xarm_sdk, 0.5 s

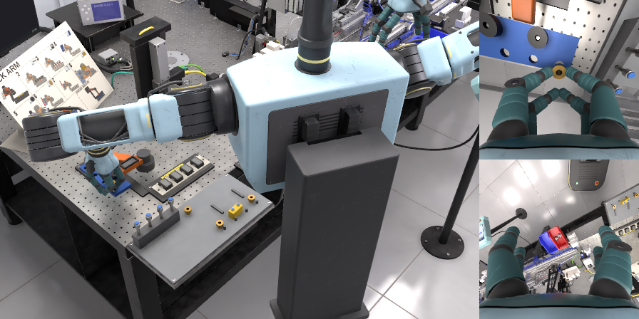R 289 -347 497, 0 0 -100, 0 100 0, 112, tips 19 -66 131, 19 66 131, -19 66 131, -19 -66 131. L 374 428 125, 1 0 -100, -74 -67 -1, 14, tips 19 15 130, 19 -15 131, -19 -6 128, -19 6 128. Base. Camera -758 396 1180, 71 -22 -67, -30 -95 0
right.set_servo_cartesian([289.1, -346.8, 496.7, 180.0, -0.1, -180.0])
right.set_gripper_position(850)
right.move_thumb(18.6, -65.8, 131.2)
right.move_index(18.6, 65.7, 131.2)
right.move_middle(-18.6, 65.7, 131.2)
right.move_ring(-18.6, -65.7, 131.2)
left.set_servo_cartesian([374.4, 428.0, 124.6, -179.3, -0.4, -47.9])
left.set_gripper_position(103)
left.move_thumb(18.9, 14.7, 130.5)
left.move_index(18.6, -15.1, 130.9)
left.move_middle(-18.6, -5.5, 127.8)
left.move_ring(-18.6, 5.9, 128.0)
base.move(0.0, 0.0, 0.0)

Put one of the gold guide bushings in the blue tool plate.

right.set_servo_cartesian([289.9, -346.8, 496.5, 179.9, -0.2, -180.0])
left.set_servo_cartesian([374.1, 427.7, 116.1, -178.4, -0.9, -48.0])
left.set_gripper_position(0)
left.move_thumb(18.9, 2.4, 125.7)
left.move_index(18.6, 5.6, 121.9)
left.move_middle(-18.6, 4.2, 122.6)
left.move_ring(-18.6, -4.0, 122.8)
base.move(0.1, 0.0, 0.0)
